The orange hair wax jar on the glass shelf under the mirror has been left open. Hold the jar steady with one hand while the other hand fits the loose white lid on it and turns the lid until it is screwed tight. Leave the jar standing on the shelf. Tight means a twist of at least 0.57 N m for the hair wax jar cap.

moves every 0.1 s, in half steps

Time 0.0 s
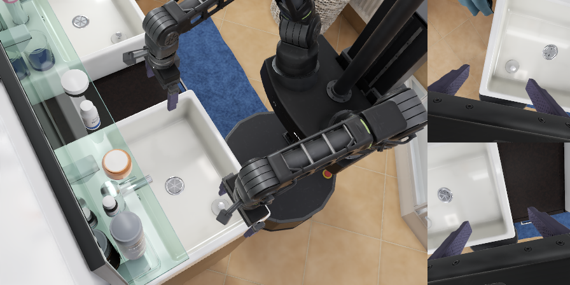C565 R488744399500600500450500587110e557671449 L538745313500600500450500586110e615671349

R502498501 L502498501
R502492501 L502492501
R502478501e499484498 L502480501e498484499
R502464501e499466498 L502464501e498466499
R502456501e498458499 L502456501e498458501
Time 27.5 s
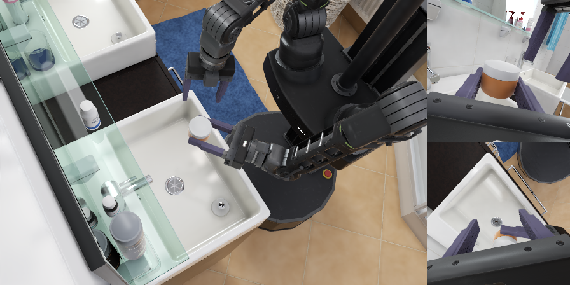C565 R515730389492599491600508503078e581652450 L510737367405500533533500595057e612662348

R501498592497500503500 L466428456500474500500
R500500569499500502500 L460418451500470500500
R501500544 L458414446500468500500
R503498522 L457414442500468500500
L460412443500468500500
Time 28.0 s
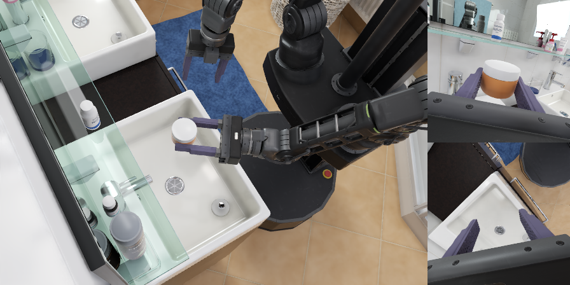C565 R515730403491599489600509503078e576653473 L498715352400500505505500600057e626656351

L460412445500468500500
L457414446499468502500
L443426448499472502500
L427444453500478500500
L414470464500486500500
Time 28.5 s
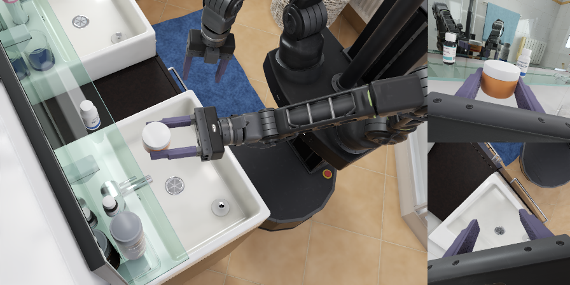C565 R515730403491599489600509503078e576653473 L481696339402500481481500598057e624655355

L406490472
L406502479
L415506482
R502498501 L439508485
L464508490e461522510
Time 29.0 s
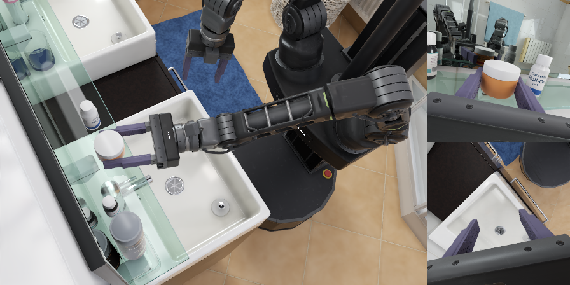C565 R515730403491599489600509503078e576653473 L459697333402500480480500598057e604663358

L484510496e478514509
L496512501e488508502
L502508499
L504504499
hold
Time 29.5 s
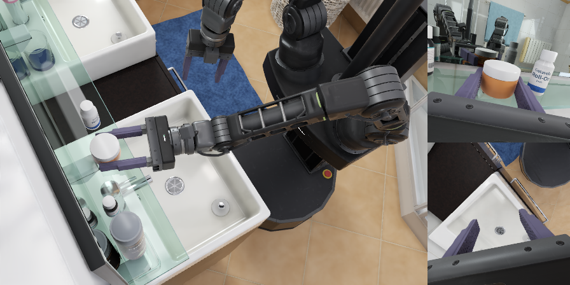C565 R515730403491599489600509503078e576653473 L457700333402500480480500598057e601665359

hold
L502498499500500500521
hold
L502498501
hold
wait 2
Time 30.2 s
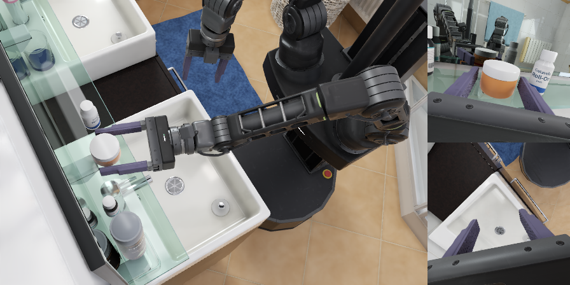C565 R515730403491599489600509503078e576653473 L457700333402500480480500598078e601665358

L504498501
L515498502
L529496506
L553494511
L576492515
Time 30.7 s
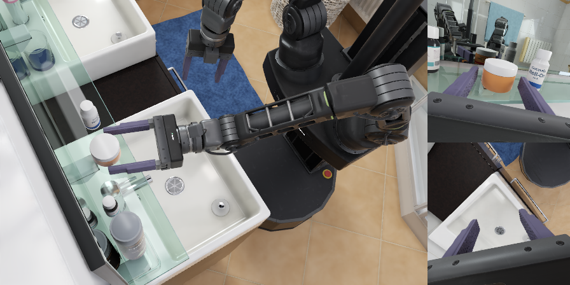C565 R515730403491599489600509503078e576653473 L463699334402500480480500598078e606662358

L585494518
L581498517
L560498511
L537498505
L518500505
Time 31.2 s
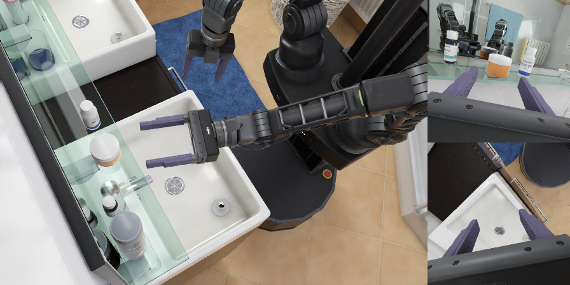C565 R515730403491599489600509503078e577653473 L481699338402500480480500598078e621656356

hold
hold
hold
hold
hold
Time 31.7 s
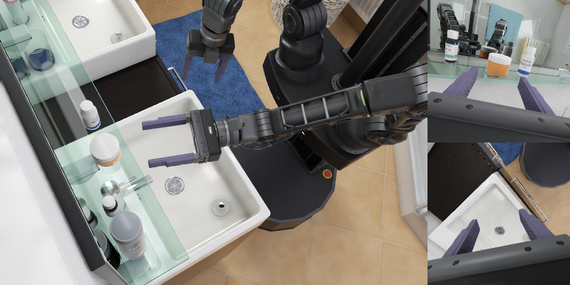C565 R515730403491599489600509503078e576653473 L482699338402500480480500598078e621656356

hold
hold
hold
hold
hold
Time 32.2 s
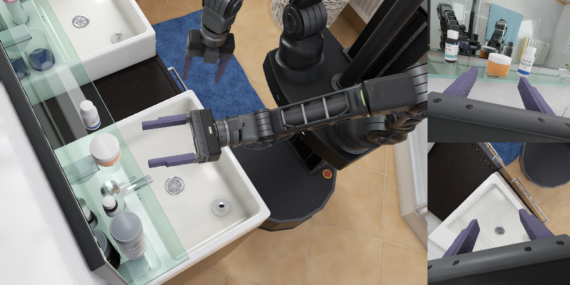C565 R515730403491599489600509503078e576653473 L482699338402500480480500598078e621656356

done
